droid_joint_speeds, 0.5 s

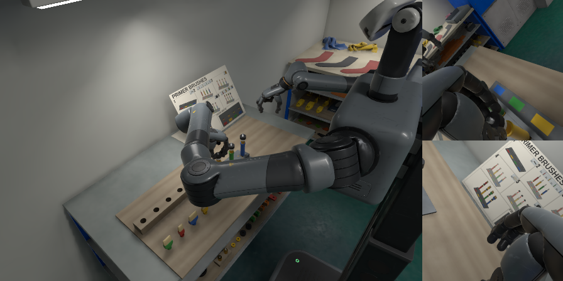R joints -11 64 0 133 54 -63 16, 476 -310 174, 1 0 -100, 94 35 0, 55, tips 16 10 124, 27 82 124, 6 82 124, -13 40 67. L joints 66 54 -66 99 115 -69 -67, 512 66 158, 0 0 -100, 44 90 0, 20, tips 17 -28 123, 25 -64 125, 6 -65 125, -13 -42 57. Torso joints 751. Camera 38 711 875, 48 -61 -63, -81 -58 -6

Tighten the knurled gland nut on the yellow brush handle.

[0.00, 0.00, -0.01, 0.01, -0.01, -0.01, 0.01, 0.43, 0.000, 0.000, 0.000, 0.000, 0.000, 0.000, 0.000, 0.000, 0.000, 0.000, 0.000, 0.000, 0.17, -0.42, -0.03, -0.47, 0.04, -0.80, -1.03, 0.75, -0.001, 0.031, 0.006, 0.002, -0.017, 0.003, 0.000, -0.016, 0.004, 0.000, 0.002, 0.002, -0.001]
